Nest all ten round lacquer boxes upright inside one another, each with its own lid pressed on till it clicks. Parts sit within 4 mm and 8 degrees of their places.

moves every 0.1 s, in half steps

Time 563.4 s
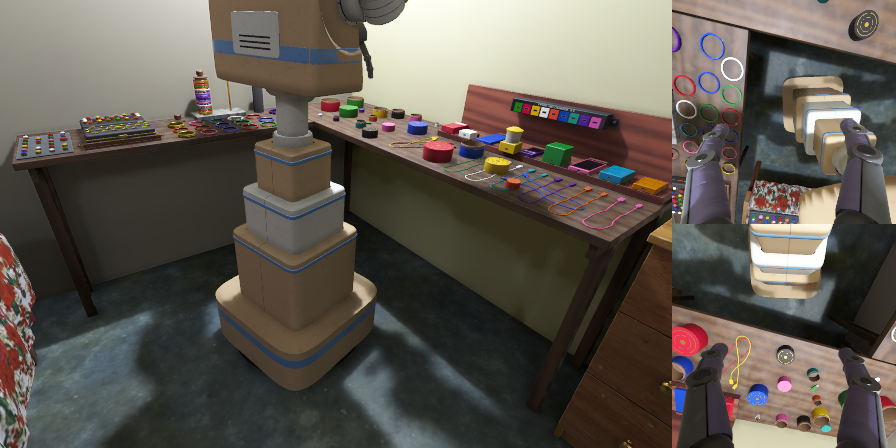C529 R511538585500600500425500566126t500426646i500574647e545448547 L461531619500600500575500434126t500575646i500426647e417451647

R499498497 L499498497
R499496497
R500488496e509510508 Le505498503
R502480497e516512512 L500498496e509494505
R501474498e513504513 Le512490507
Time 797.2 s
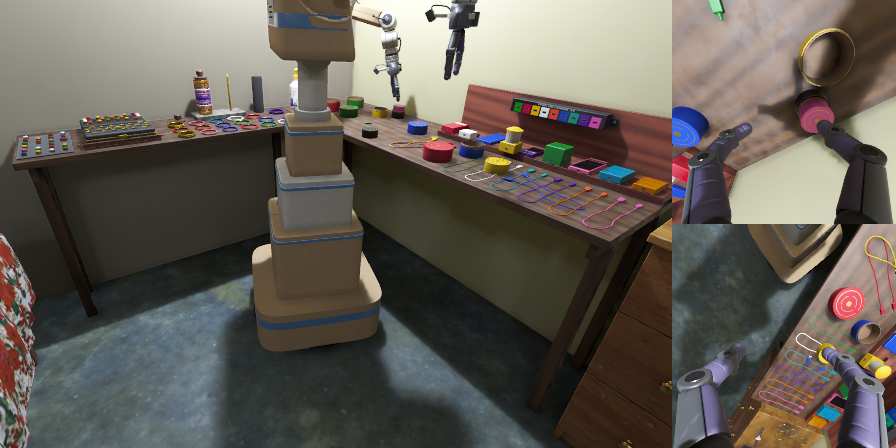C529 R570527500500600500545500589089t500447646i500553646e550447452 L564575682522598501498500600076t500547646i500454647e500489696

L451510400e500514496
L450512402499504502500
L451510403
L452510398499504502500
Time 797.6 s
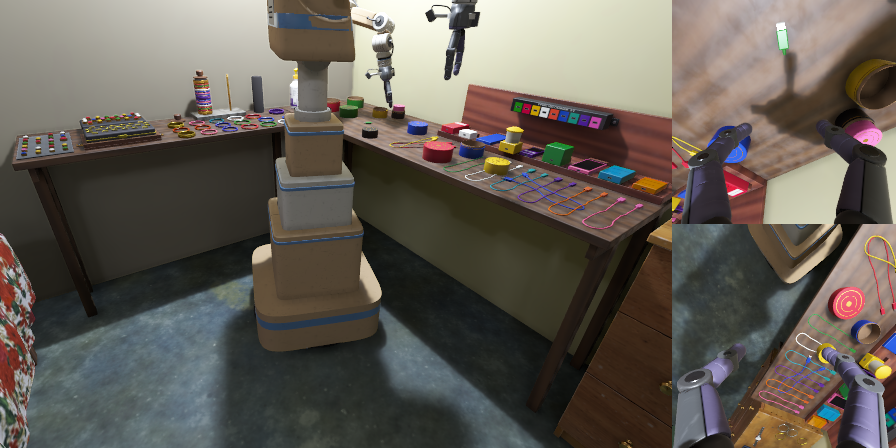C529 R570527500500600500545500589089t500447646i500553646e550447453 L554577660521598500500500600075t500546646i500454647e502493694

L452510401
L449512399500504500500e547514461
L451510400e563496454
L452510401499502502500e573490437
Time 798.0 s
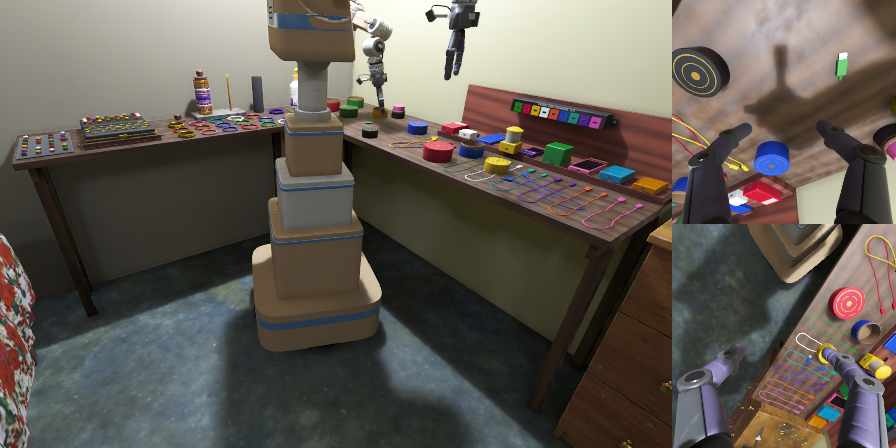C529 R570527500500600500545500589089t500447646i500553646e550447453 L543580638522598500503500600075t500546646i500454647e512496686

L453512404499502502500e574490424
L455512412e571490414
L462512428500502500500e558490416
L470514442e540498431
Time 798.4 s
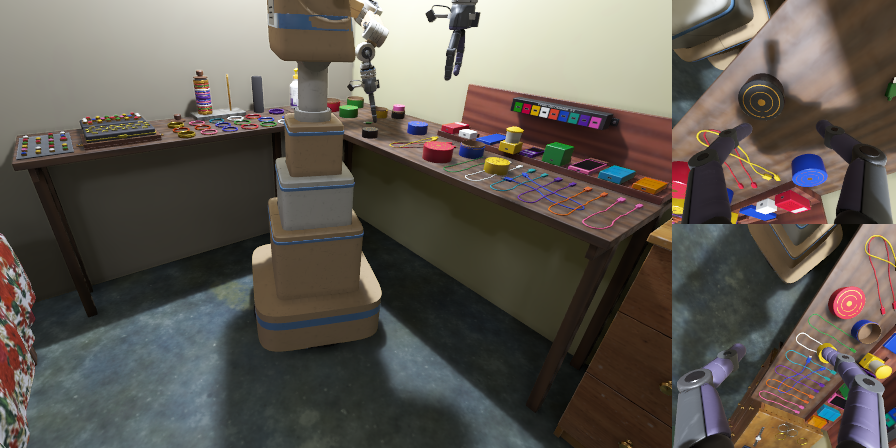C529 R570527500500600500545500589089t500447646i500553646e550447453 L534583618522598499505500600075t500546646i500454647e527494667

L479514461
L486512480499500502500
L492506493
hold
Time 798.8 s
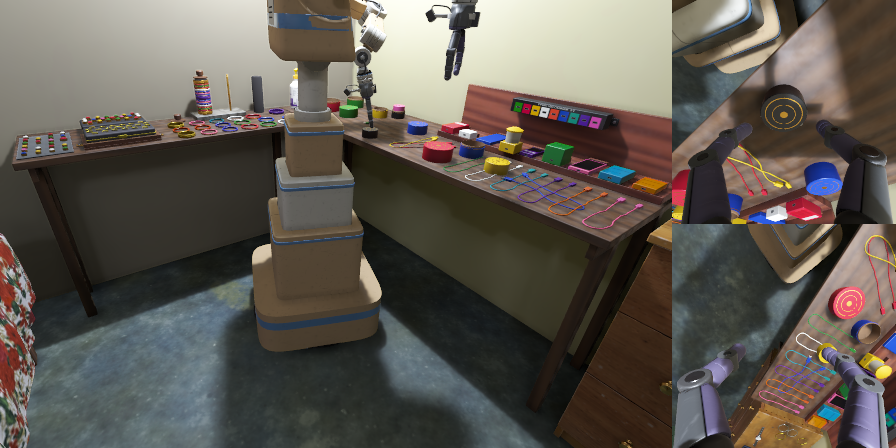C529 R570527500500600500545500589089t500447646i500553646e550447453 L531586613521598499505500600075t500546646i500454647e529496660

L497498501
hold
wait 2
L498498503
hold
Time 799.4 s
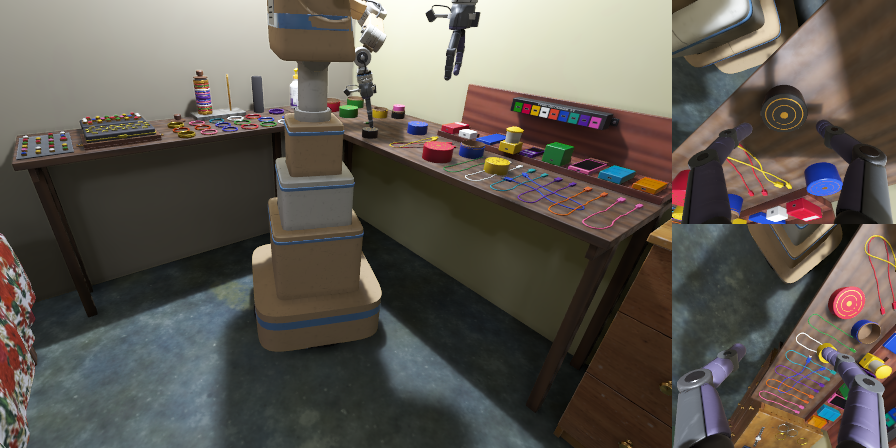C529 R570527500500600500545500589089t500447646i500553646e550447453 L531586613521598499505500600075t500546646i500454647e529496661

L498498503
hold
hold
hold
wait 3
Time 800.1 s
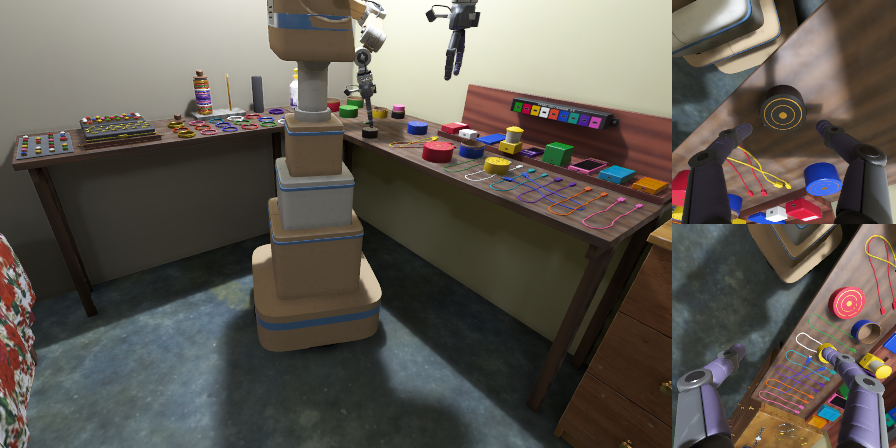C529 R570527500500600500545500589089t500447646i500553646e550447453 L531586613521598499505500600075t500546646i500454647e529496661

L497512501
L496526500
L496532500
L497532501
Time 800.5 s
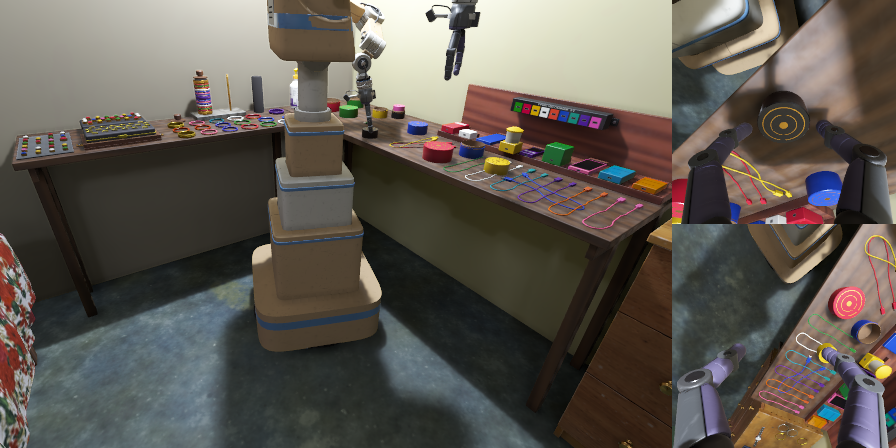C529 R570527500500600500545500589089t500447646i500553646e550447453 L531592613521598499505500600075t500546646i500454647e527500661

L497524501
L497512501
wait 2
L497498501
hold
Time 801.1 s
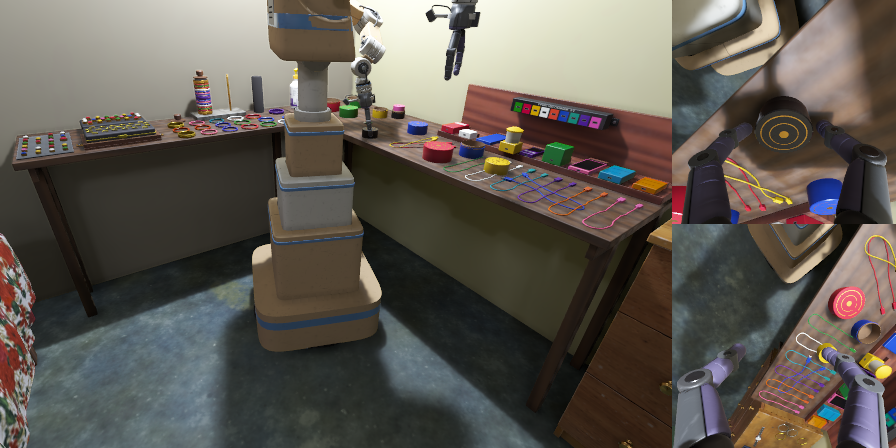C529 R570527500500600500545500589089t500447646i500553646e550447453 L531595613521598499505500600075t500546646i500454647e526502662

Lt500495500i500506500
Lt500489500i500512500
Lt500488500i500512500
Lt500488500i500512500
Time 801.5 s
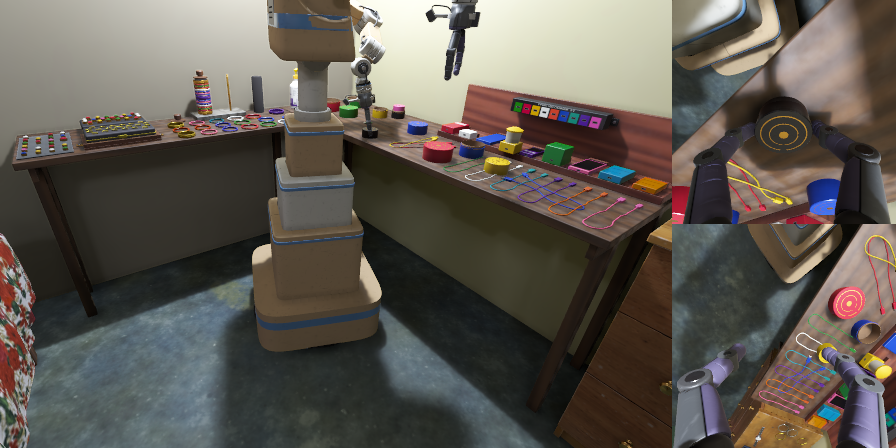C529 R570527500500600500545500589089t500447646i500553646e550447453 L531595613521598499505500600060t500538646i500461647e526502662

Lt500499499i500503499
Lt500499499i500505499
L499496502
L499486502
L500474507
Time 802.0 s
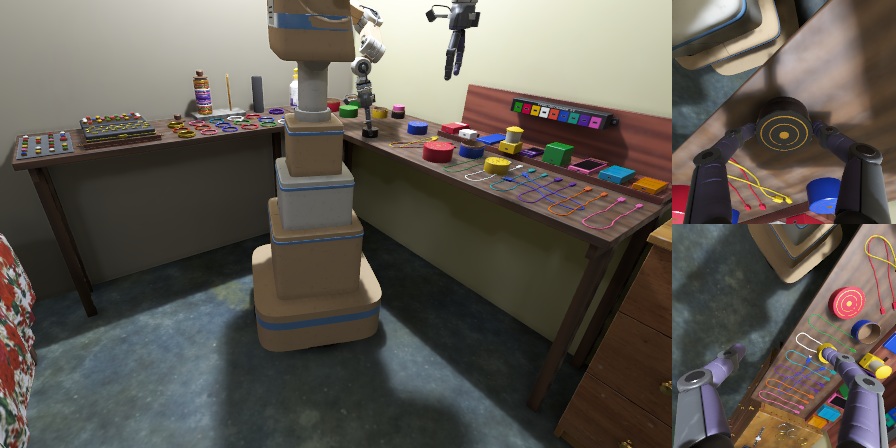C529 R570527500500600500545500589089t500447646i500553646e550447453 L531594613521598499505500600061t500539646i500462647e526502662

L509466527
L523462551500498500500
L533466574500496500500
L539474589500494500500e469454577
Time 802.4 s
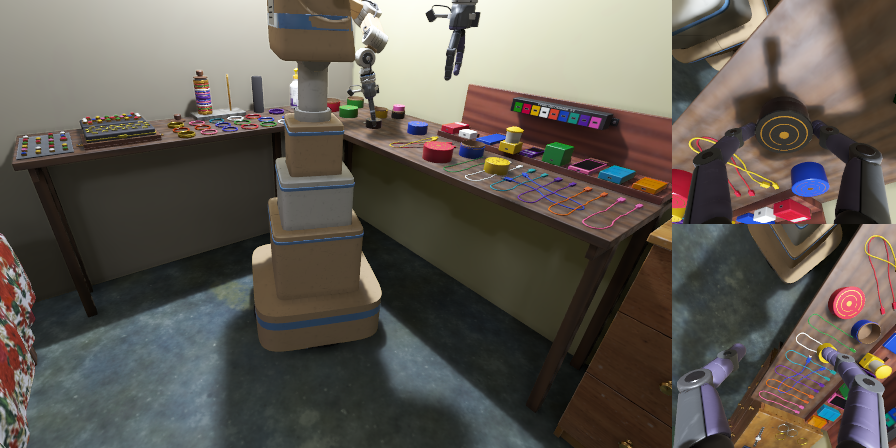C529 R570527500500600500545500589089t500447646i500553646e550447453 L536587623521598499503500600061t500539646i500462647e524494672

L542478593500494500500e463456573
L543480591500494500500e458462566
L543482594500494500500e457468556
L545482595500494500500e459472548
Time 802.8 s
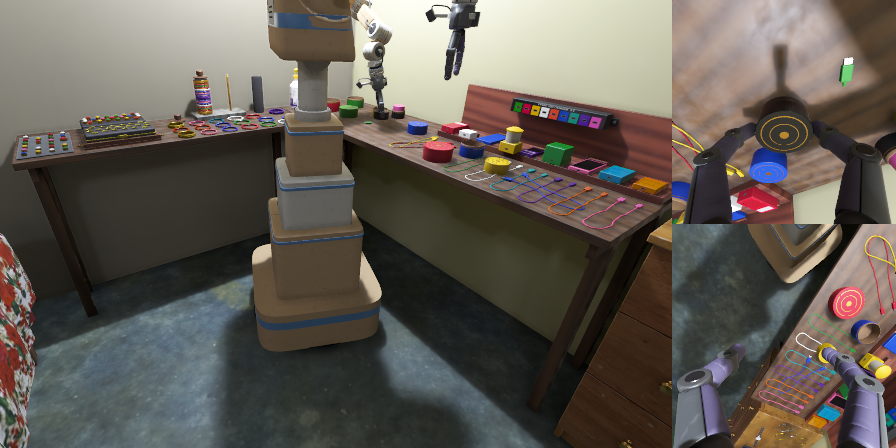C529 R570527500500600500545500589089t500447646i500553646e550447452 L546583644521598500499500600061t500539646i500462647e515485687

L543482594501494498500e463472541
L543482591501494498500
L544482592500494500500
L545482595500494500500
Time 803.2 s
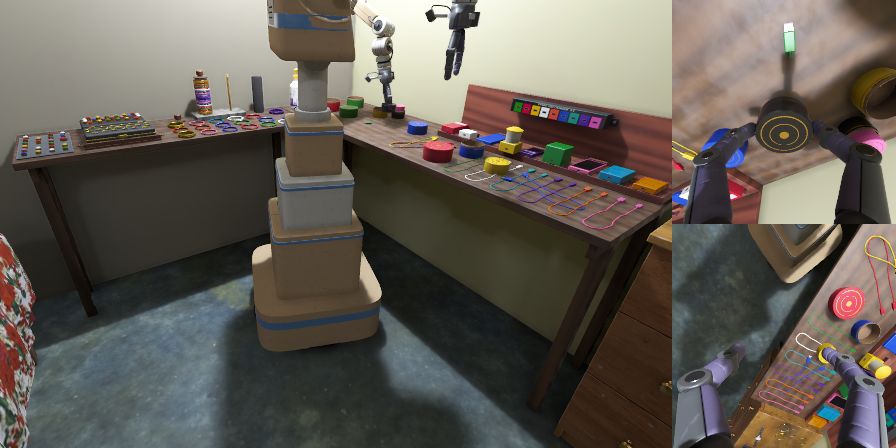C529 R570527500500600500545500589089t500447646i500553646e550447452 L556580664521598501494500600061t500539646i500462647e508480694

L543482594501494498500
L542482593501494498500
L540482588
L540484585501496498500
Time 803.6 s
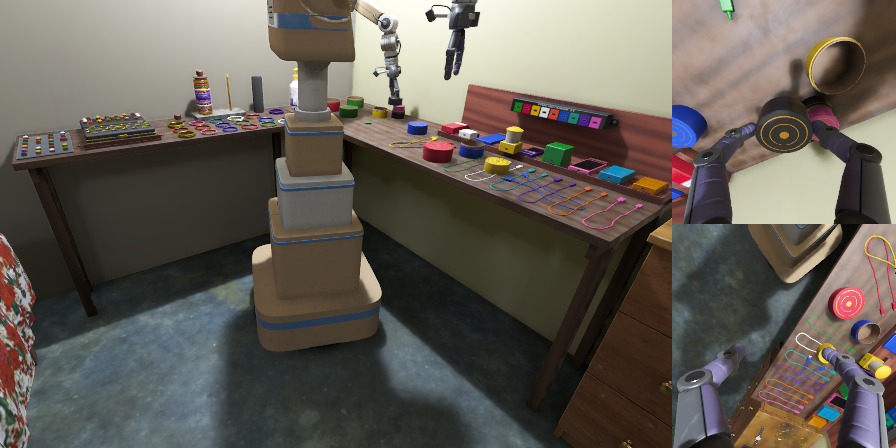C529 R570527500500600500545500589089t500447646i500553646e550447452 L566577685521598501491501600061t500539646i500462647e506478695

L531492568503494499500
L523496554
L516502535500498500500
L509506520
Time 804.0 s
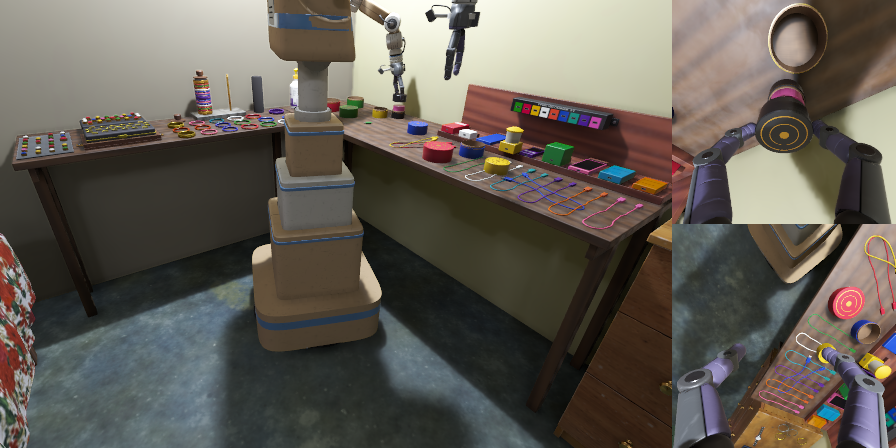C529 R570527500500600500545500589089t500447646i500553646e550447452 L572576698521598502488501599061t500539646i500462647e510479693

L502504508
hold
hold
hold
hold
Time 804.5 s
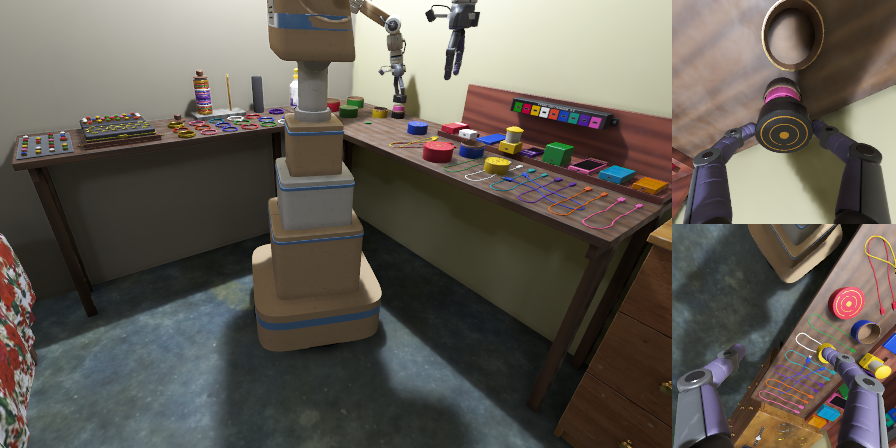C529 R570527500500600500545500589089t500447646i500553646e550447452 L572577699521598502488500599061t500539646i500462647e511480692

hold
L498496496
hold
L498496496
hold
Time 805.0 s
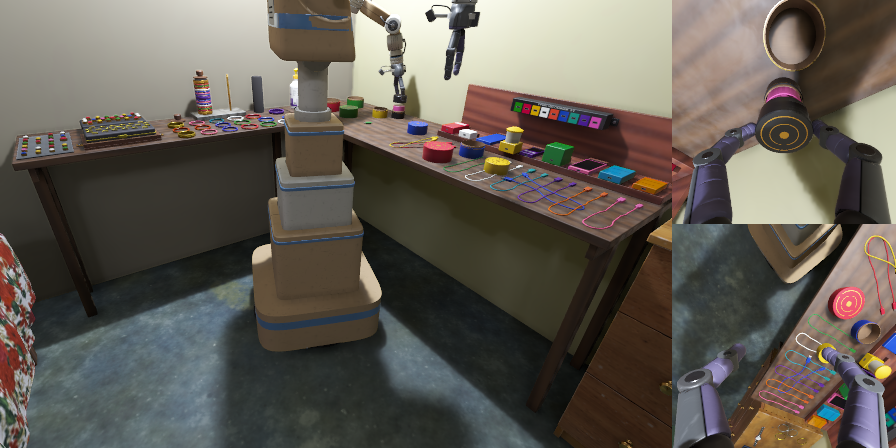C529 R570527500500600500545500589089t500447646i500553646e550447452 L572577698521598502488500599061t500539646i500462647e511480692

hold
hold
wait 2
L496508500
L496516500
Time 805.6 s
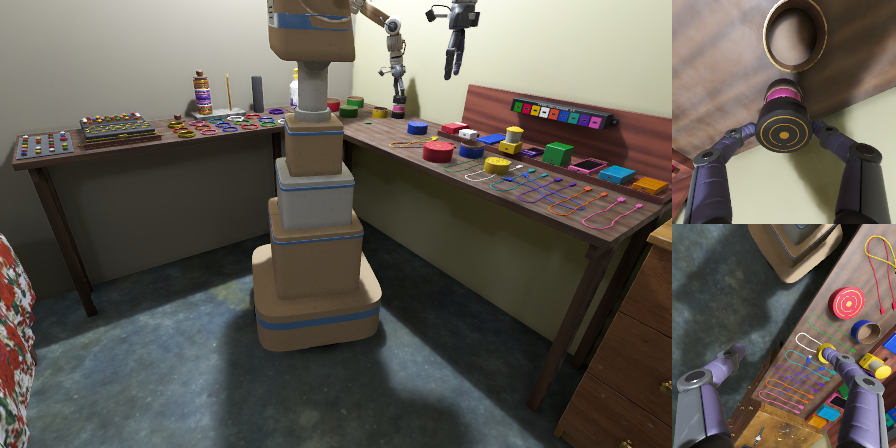C529 R570527500500600500545500589089t500447646i500553646e550447452 L572579699521598502488500599061t500539646i500462647e511480692

L497518498
L497516498
L496516500
L498516499
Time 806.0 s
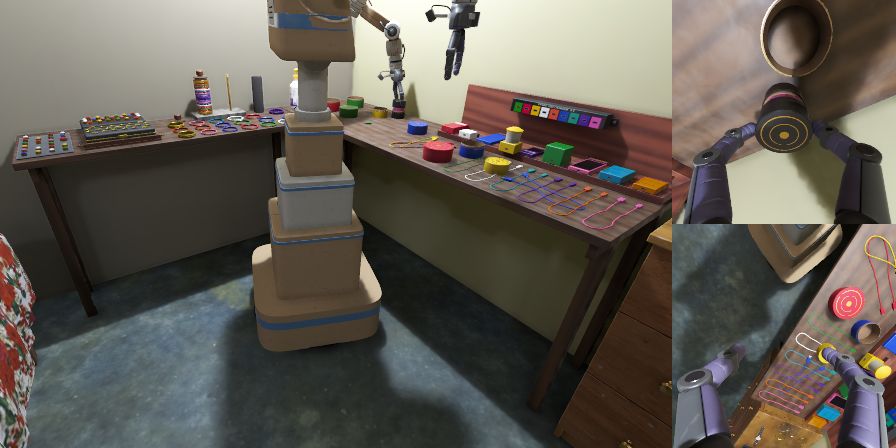C529 R570527500500600500545500589089t500447646i500553646e550447452 L572583699521598502488500599061t500539646i500462647e511483691

L498516499
L498514499
L498510499
L497506498
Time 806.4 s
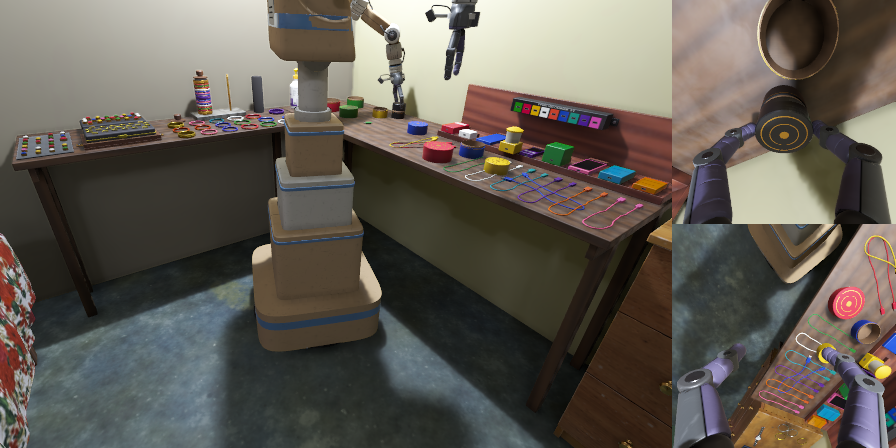C529 R570527500500600500545500589089t500447646i500553646e550447452 L572587698521598502488500599061t500539646i500462647e512486689

L497504498
L498502499
hold
hold
hold
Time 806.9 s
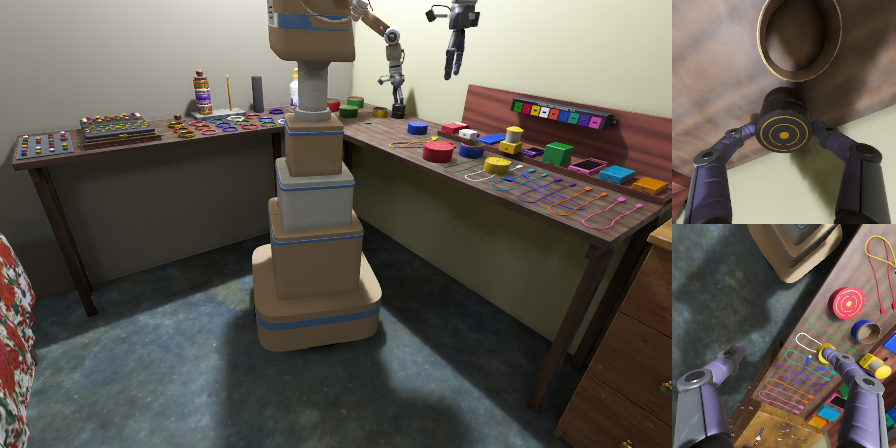C529 R570527500500600500545500589089t500447646i500553646e550447452 L572588698521598502488500599061t500539646i500462647e513487689

L498502499t500489499i500516498
L498506499t500477495i500532491
L496508500t500467490i500547482
L496512500502500501500t500467489i500547481
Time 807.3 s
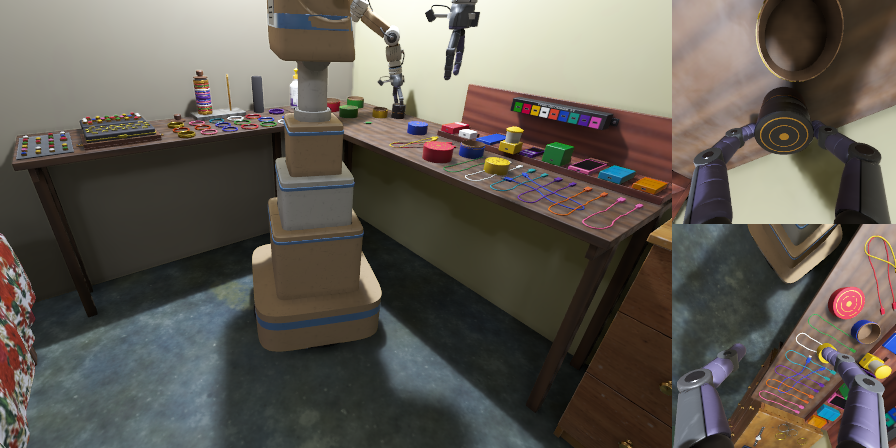C529 R570527500500600500545500589089t500447646i500553646e550447452 L572588699521598503488500599057t500537645i500463646e513487688

L496514500t500465489i500548481
L496518500
Lt500466489i500548481
hold
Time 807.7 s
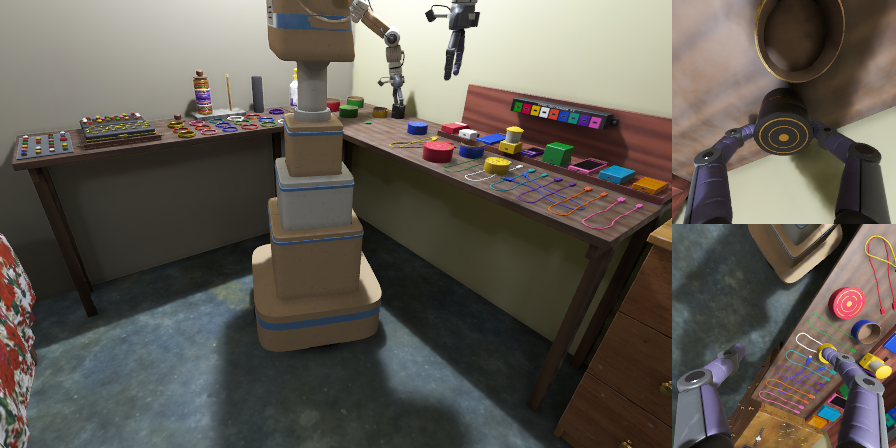C529 R570527500500600500545500589089t500447646i500553646e550447453 L572589699521598503488499599057t500537645i500463646e514488687

hold
L494504499t500472492i500541486
L494490499t500478496i500532492e501486503
L496466500t500482497i500527494
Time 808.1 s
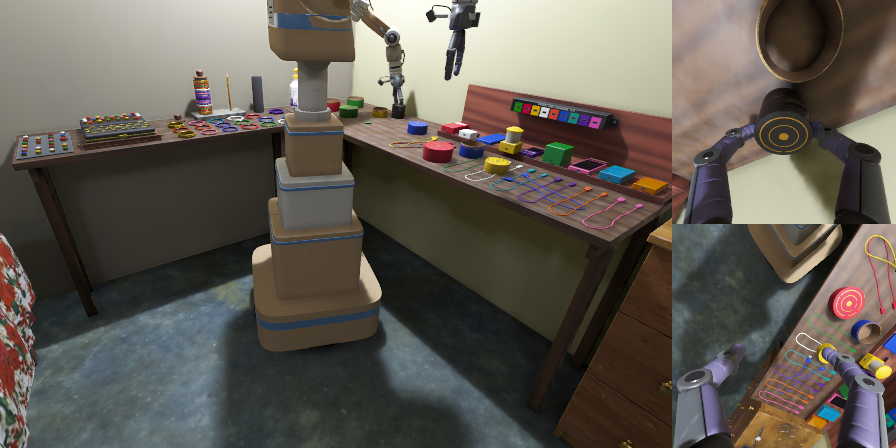C529 R571527500500600500545500589089t500447646i500553646e550447453 L572588699520598503488500599058t500537646i500463646e514487688

L496440500500498500500t500485498i500523496
L495426497500496500500t500486498i500520497
L494422499500492500500t500488498i500518497
L486432501500490500500t500489498i500517497
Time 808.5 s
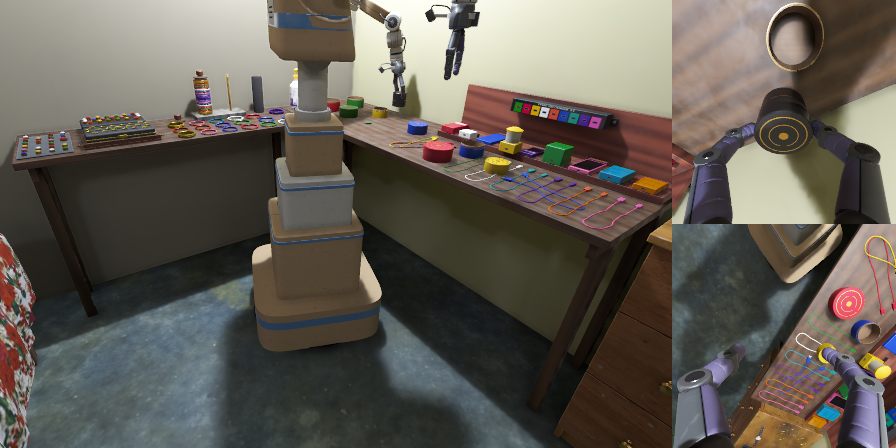C529 R570527500500600500545500589089t500447646i500553646e550447452 L572573699521598504483499599059t500537646i500462647e510477693

L474448501500490500500i500516497
L458474500500488500500t500490499i500515498
L445496502499484502500t500491499
L438512502497482501500i500514498
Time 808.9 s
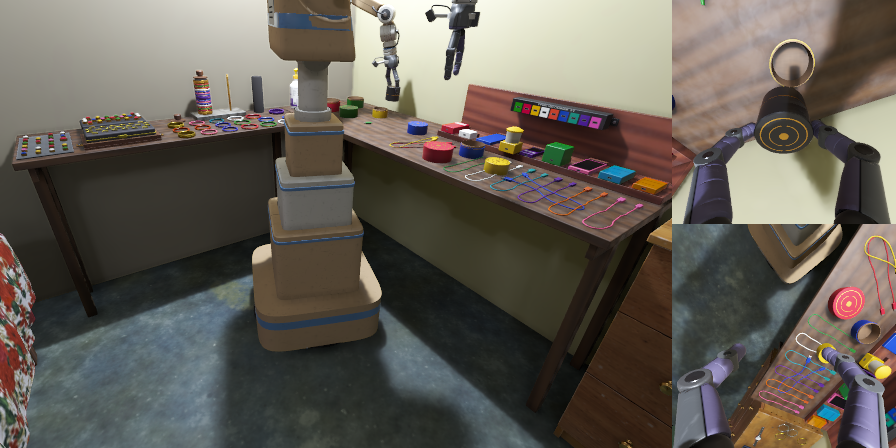C529 R570527500500600500545500589089t500447646i500553646e550447452 L562569699520598506473500596059t500538646i500462647e501474699

L440520503498484499500
L450518502500486500500
L460512501500490500500i500513498
L471508501499492502500t500491499
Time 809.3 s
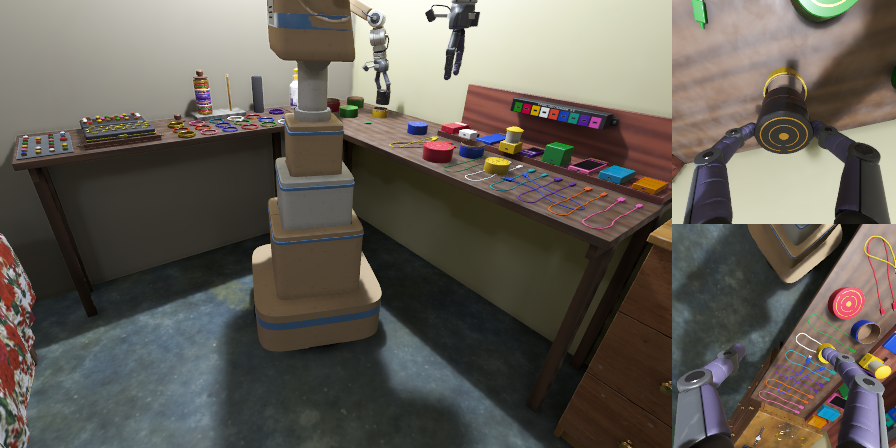C529 R570527500500600500545500589089t500447646i500553646e550447452 L552573700520598508464500593059t500538646i500462647e493476703

L482504499
L489500498500498500500
hold
L498496499
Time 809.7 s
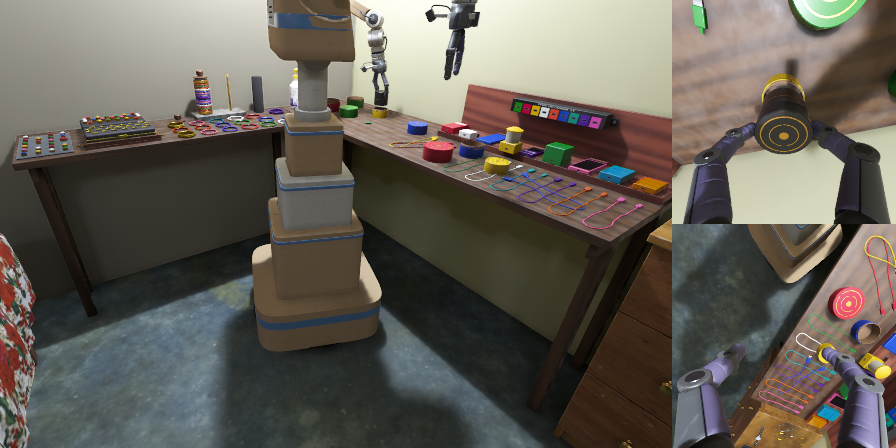C529 R570527500500600500545500589089t500447646i500553646e550447453 L550574700519598508462500593059t500538646i500462647e491476703

hold
hold
hold
hold
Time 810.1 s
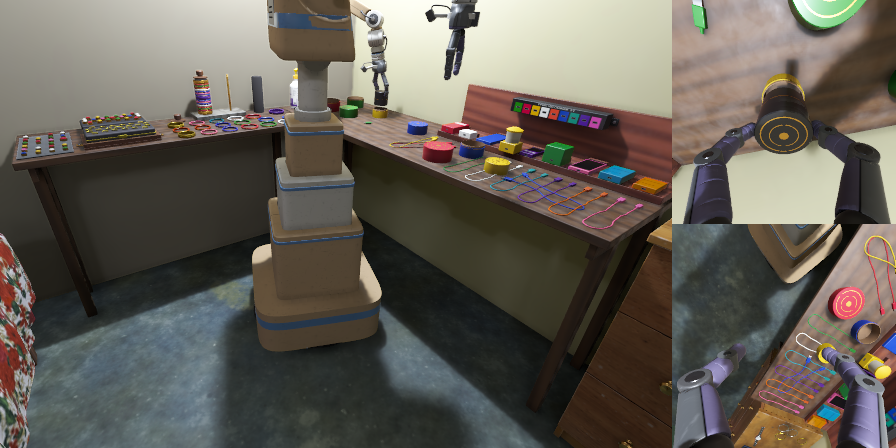C529 R570527500500600500545500589089t500447646i500553646e550447453 L550574700519598508462500593059t500538646i500462647e491476703

hold
hold
hold
L498510499e512500496
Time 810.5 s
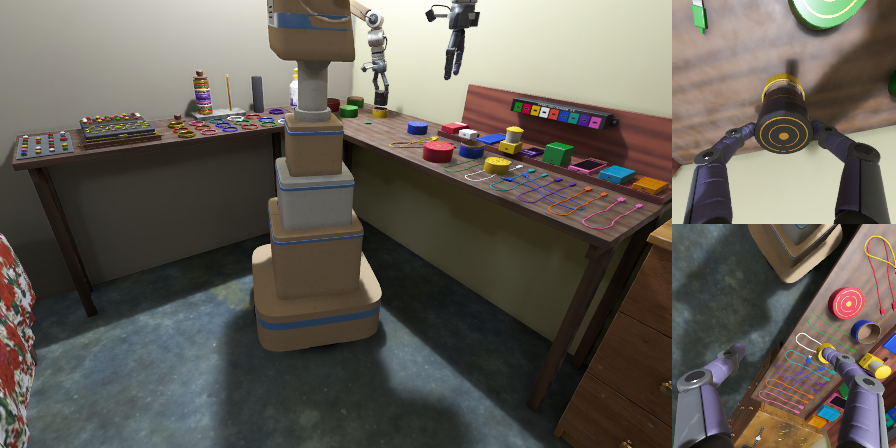C529 R570527500500600500545500589089t500447646i500553646e550447453 L550574700519598508463500593059t500538646i500462647e491476703

L499522497
L498520499
L497514501
L497520498
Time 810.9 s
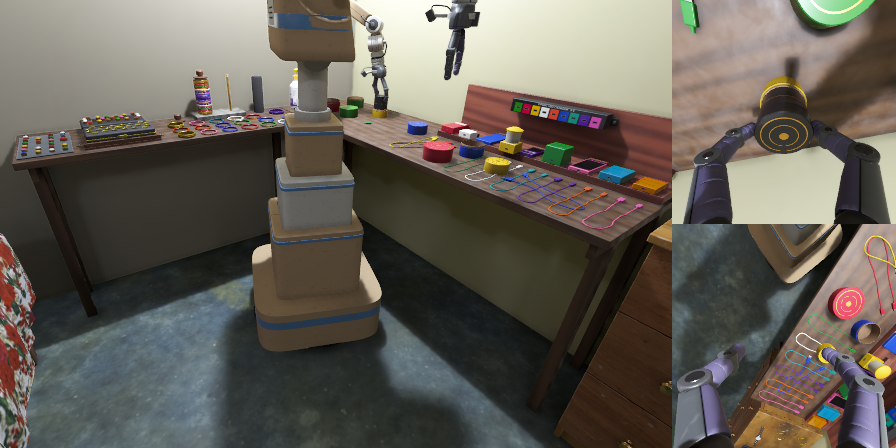C529 R570527500500600500545500589089t500447646i500553646e550447453 L551580700519598508463500593059t500538646i500462647e493478702

L497526498
L498530499
L498528499
L498520499
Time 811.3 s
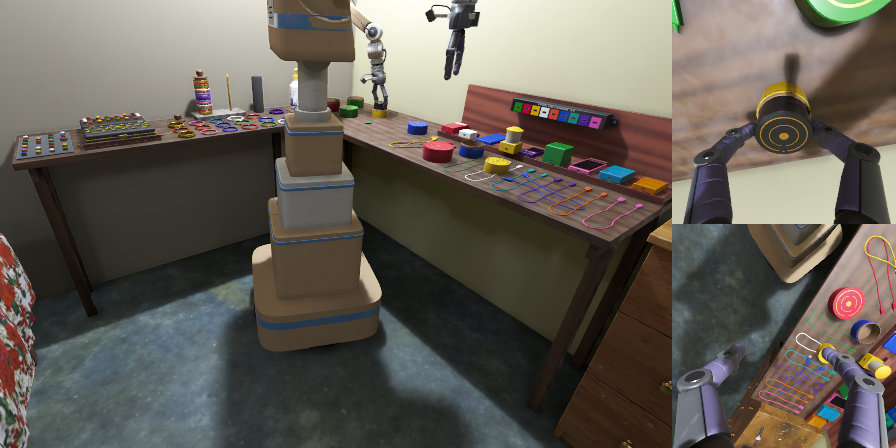C529 R570527500500600500545500589089t500447646i500553646e550447452 L550587700519598508463500593059t500538646i500462647e495482701

L498510499
hold
L497498498
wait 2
L498500499t500493499i500510499
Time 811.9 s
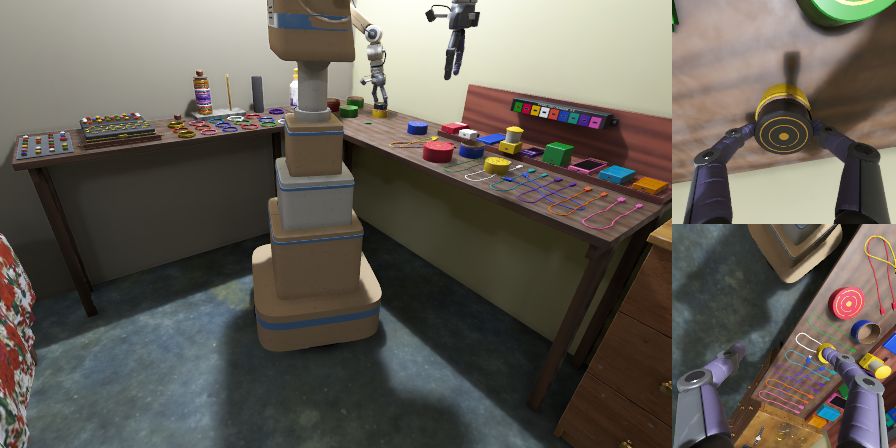C529 R570527500500600500545500589089t500447646i500553646e550447453 L551588700519598508462500593059t500538646i500462647e495483701

L498500499500498500500t500498500i500503500
Lt500501500i500499500
Lt500503500i500497500
L498496499t500505500i500495500
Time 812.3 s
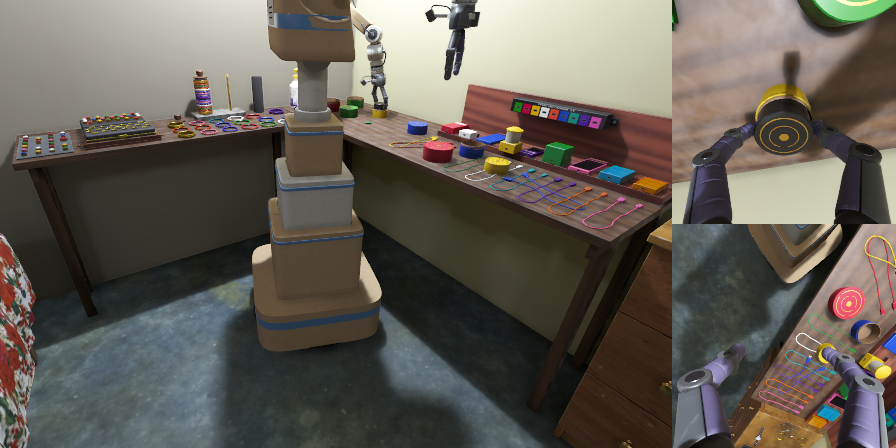C529 R570527500500600500545500589089t500447646i500553646e550447453 L550588700519598508462500592064t500540646i500460647e496483700

L498490499t500513500i500487500
L498478499t500510500i500490500
L498468496
L499450490502498497500t500501500
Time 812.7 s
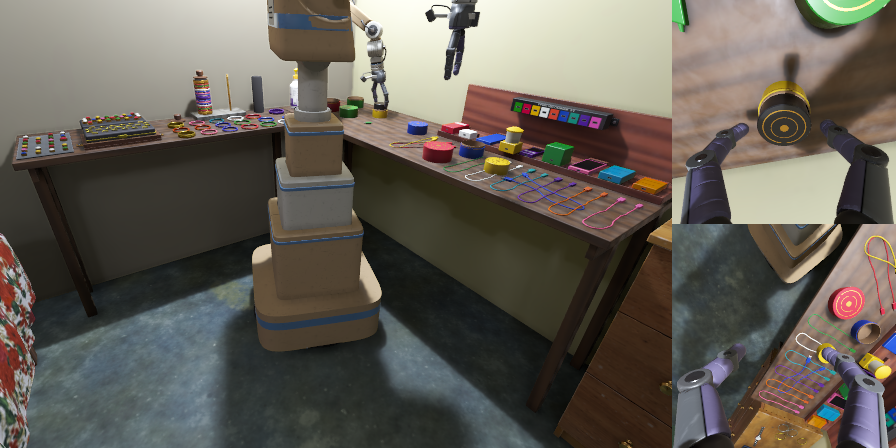C529 R570527500500600500545500589089t500447646i500553646e550447453 L550583699520598508461500592085t500551646i500450647e494481701

L498440476504494493500
L500448451506488487500
L501466428509482482500e509494496
L502486427508482484500e529502487
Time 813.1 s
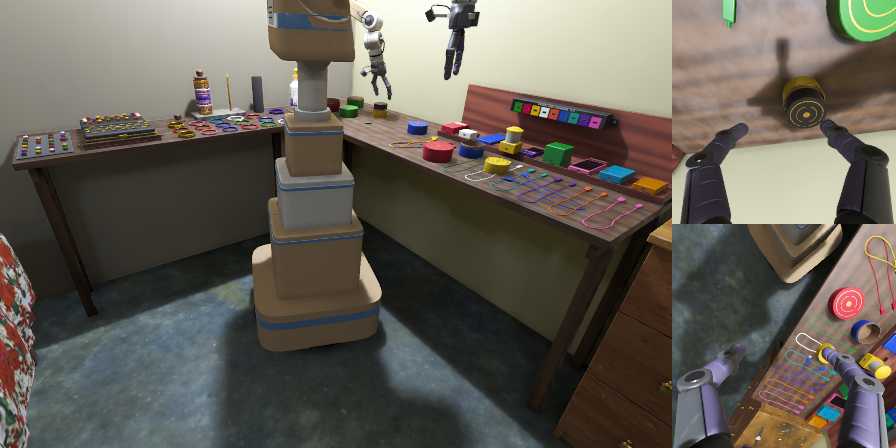C529 R570527500500600500545500589089t500447646i500553646e550447453 L551574688529594516452500588085t500551646i500450647e492477703

L503500437507486485500
L501508456505492491500
L497512477503496495500
L498508492
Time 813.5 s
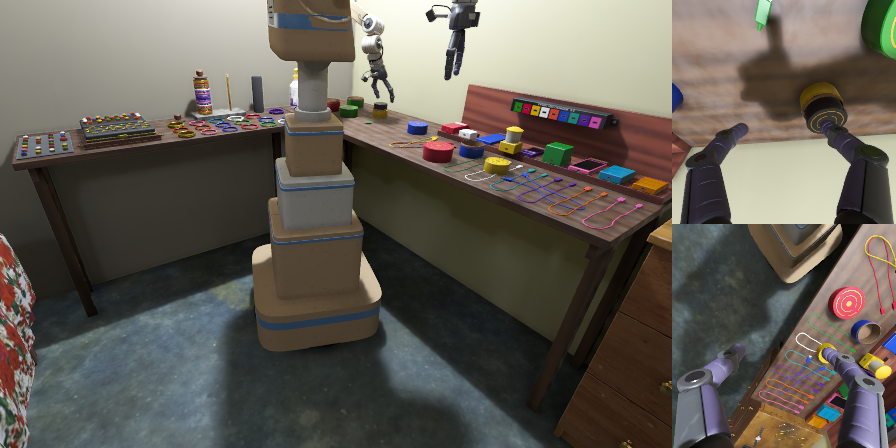C529 R570527500500600500545500589089t500447646i500553646e550447453 L552576680533592521447500585085t500551646i500450647e497480700

hold
hold
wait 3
L499496502
hold
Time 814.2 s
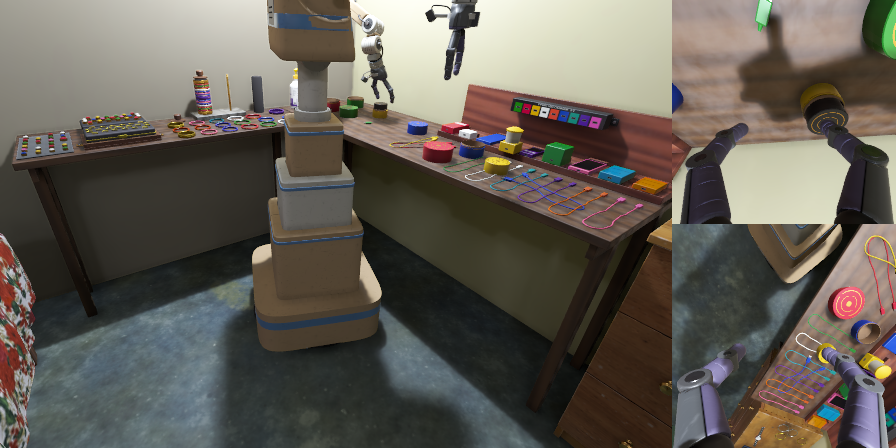C529 R570527500500600500545500589089t500447646i500553646e550447453 L552576680533592521447500585085t500551646i500450647e498480700

hold
hold
B500499497
B502497491
B503494481
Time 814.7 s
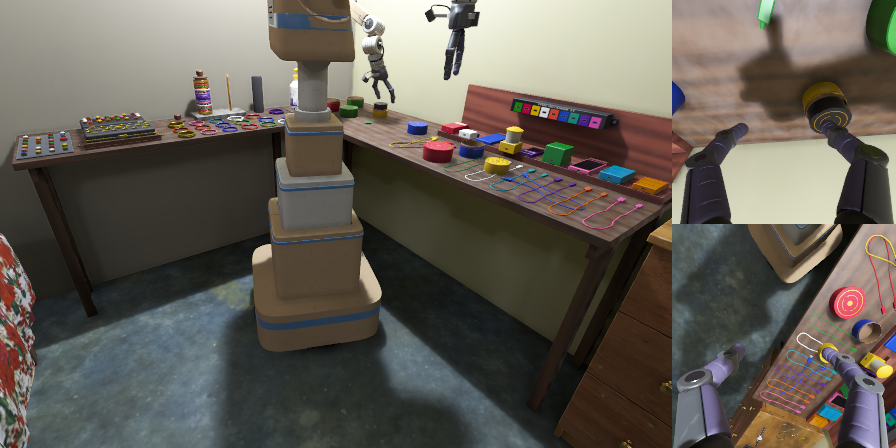C529 R570527499500600500546500589089t500447646i500553646e549447451 L553576679534592520448500586085t500551646i500450647e500480699

B505490471
B506487462
B507485454
B508481445
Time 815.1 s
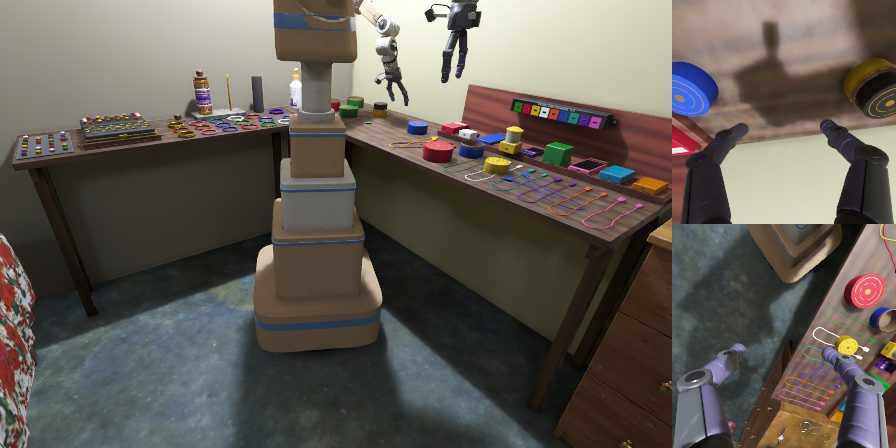C529 R565527484500600500556500583089t500447646i500553646e539447439 L569576665536592516458500591085t500551646i500450647e518480691

B510479438
B511477432
B511475427
B511474424
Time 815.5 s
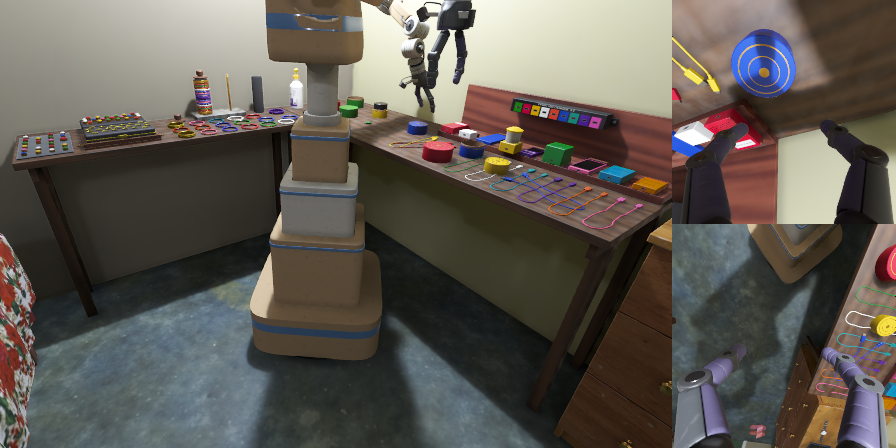C529 R554527459500600500572500570089t500447646i500553646e519447420 L594576635538592509477500597085t500551646i500450647e549480671

B511473421
B512472420
B512473421
B512473422
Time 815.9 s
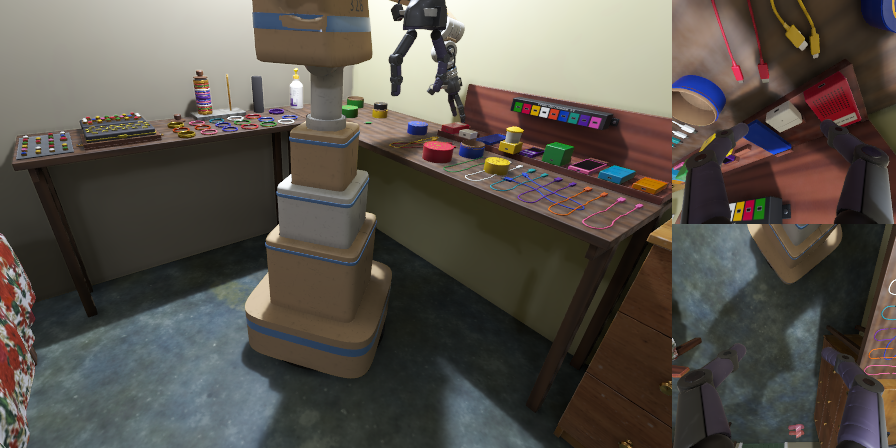C529 R532527432500600500586500550089t500447646i500553646e489447403 L614576593539592499502500600085t500551646i500450647e579480639

B511475427
B510476430
B509478435
B509480441
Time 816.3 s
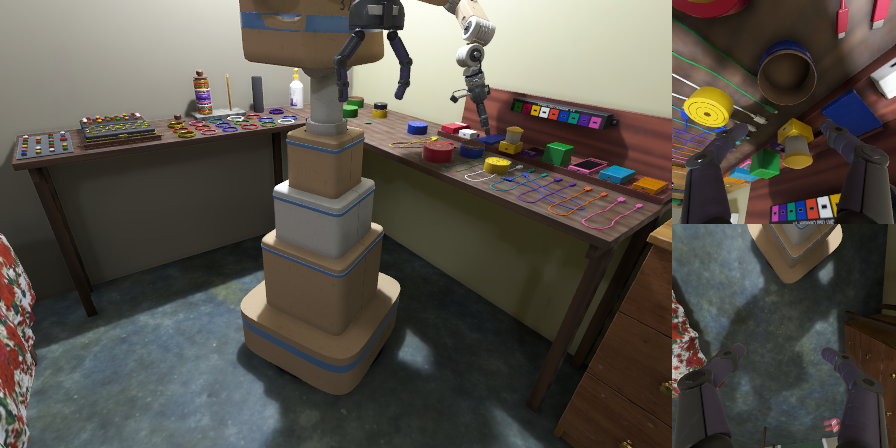C529 R509527414500600500595500531089t500447646i500553646e460447395 L623576554538592491523500597085t500551646i500450647e599480606

B508482448
B507485457
B506488465
B504492475
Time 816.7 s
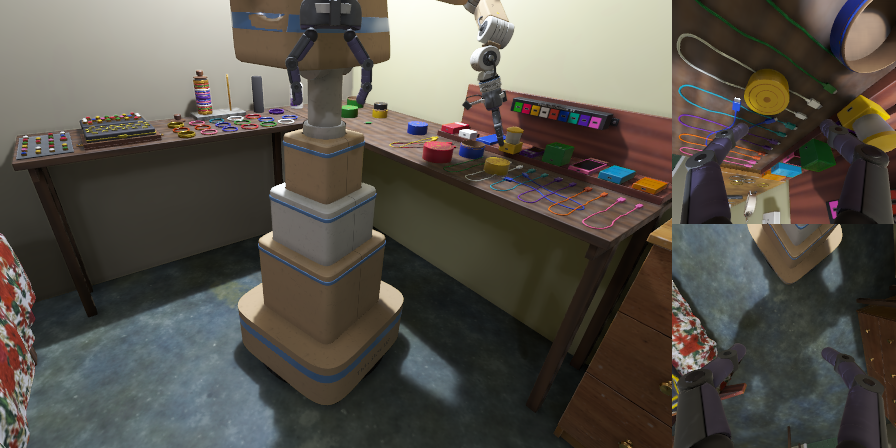C529 R492527404500600500598500517089t500447646i500553646e442447392 L625576527537592486536500593085t500551646i500450647e608480583

B502495485
hold
hold
hold
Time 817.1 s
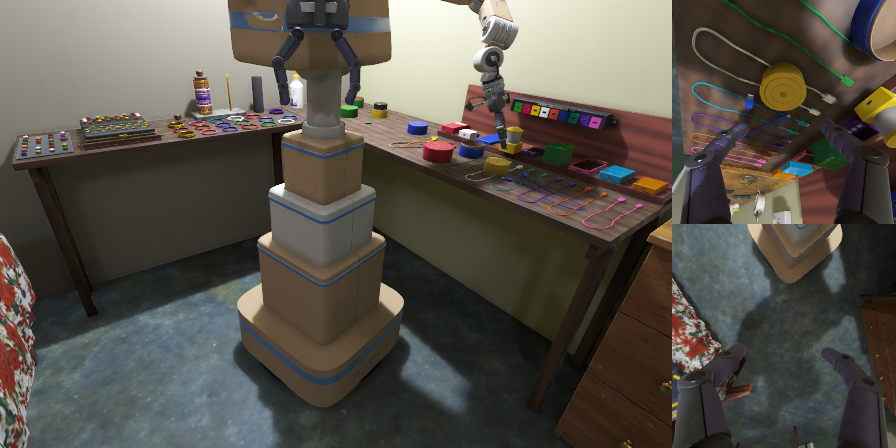C529 R488527403500600500599500515089t500447646i500553646e438447392 L625576523536592485539500592085t500551646i500450647e609480578

hold
hold
hold
hold
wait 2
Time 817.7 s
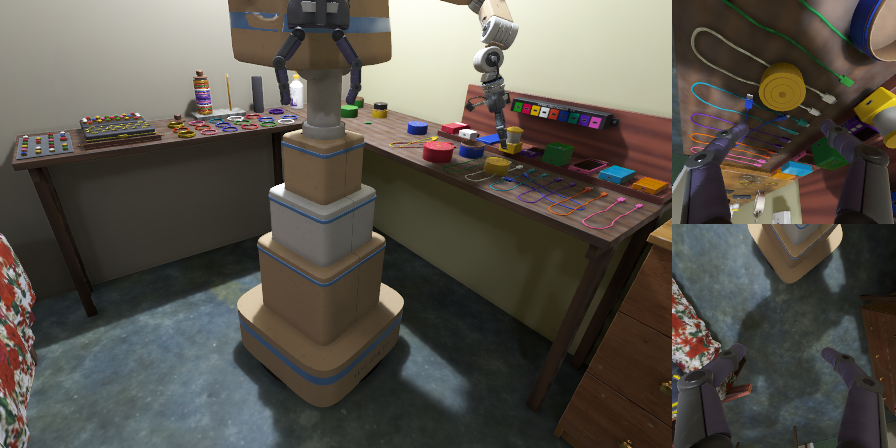C529 R489527403500600500599500515089t500447646i500553646e438447392 L625576523536592485539500592085t500551646i500450647e609480578

hold
L497514501
L496532502
L496538502
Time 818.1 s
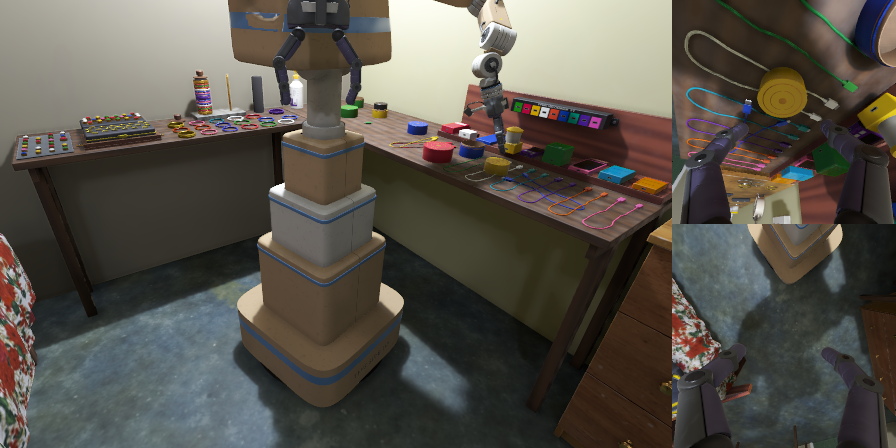C529 R489527403500600500599500515089t500447646i500553646e438447392 L624581523536592485538500592085t500551646i500450647e609482578

L495536501
L495536501
L496536502
L497534501
